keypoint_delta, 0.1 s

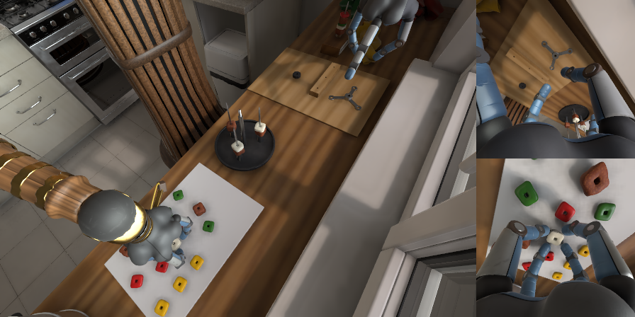R -250 609 102, 0 100 1, 63 0 -78, 41, tips 0 -30 179, 30 0 179, 0 30 179, -30 0 179. L 344 439 609, 0 100 0, 80 0 -60, 36, tips 0 28 179, 146 0 157, 0 -28 179, -146 0 157. Camera 637, -10 86 51, 99 11 0

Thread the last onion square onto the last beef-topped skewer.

R500503500502501496497500503t500500500i500500500m500500500r500500500 L500500500496500503503500498t500500500i500500500m500500500r500500500
